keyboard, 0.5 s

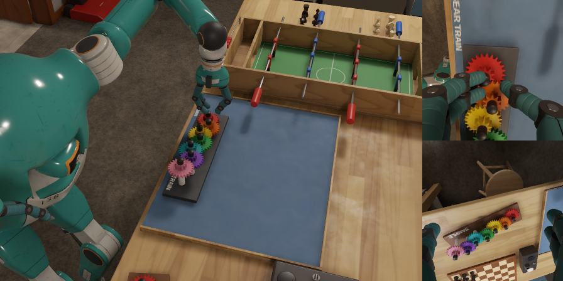R -332 701 455, 26 96 11, 36 -20 91, 126, tips 0 -75 146, 12 74 147, -12 74 147. L 4 868 1031, 0 100 1, 96 0 -27, 17, tips 0 17 146, 12 -16 147, -12 -16 147. Base. Camera 952, 0 70 72, 100 0 0

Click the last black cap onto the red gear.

L> a1 f9 thumb 0 1 -1
